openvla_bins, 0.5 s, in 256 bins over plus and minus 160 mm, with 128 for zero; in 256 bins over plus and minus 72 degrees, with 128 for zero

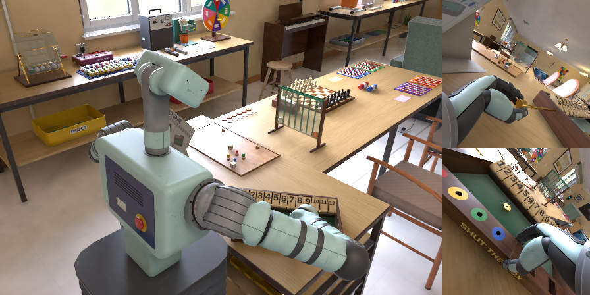R 258 326 1329, -1 87 50, 16 -49 86, 34, tips 13 16 104, 20 63 105, 6 63 105. L -60 201 1513, 96 27 -2, -16 49 -86, 15, tips 13 -25 104, 20 -52 105, 5 -52 105. Base. Camera 973, 1 -87 -50

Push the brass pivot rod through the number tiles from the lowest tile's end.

128 128 128 128 128 128 61 128 128 128 128 128 128 128 128 128 122 128 128 128 128 128 1 128 126 127 128 129 128 128 128 128 128 128 128
